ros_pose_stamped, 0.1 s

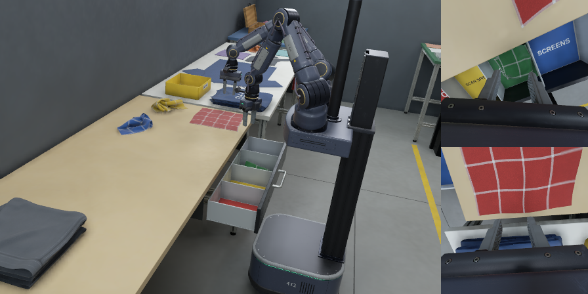R 543 -248 927, 0 0 -100, 100 3 0, 41. L 357 21 879, -1 0 -100, -48 -88 0, 45. Base. Camera -50 1929 1633, 25 -87 -42, -95 -31 8
right_pose: {position: {x: 0.5426, y: -0.2476, z: 0.9274}, orientation: {x: -0.695, y: -0.719, z: 0.002, w: 0.001}}
right_gripper: {position: 0.0413}
left_pose: {position: {x: 0.3565, y: 0.0211, z: 0.8787}, orientation: {x: 0.969, y: -0.248, z: -0.003, w: 0.001}}
left_gripper: {position: 0.0449}
base: {forward: 0.0000, left: 0.0000, turn_left: 0.000}

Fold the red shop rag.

right_pose: {position: {x: 0.5459, y: -0.2487, z: 0.9154}, orientation: {x: -0.694, y: -0.720, z: 0.002, w: 0.001}}
left_pose: {position: {x: 0.3768, y: 0.0132, z: 0.8811}, orientation: {x: 0.952, y: -0.306, z: 0.000, w: 0.002}}
left_gripper: {position: 0.0419}
base: {forward: 0.0001, left: -0.0001, turn_left: 0.000}
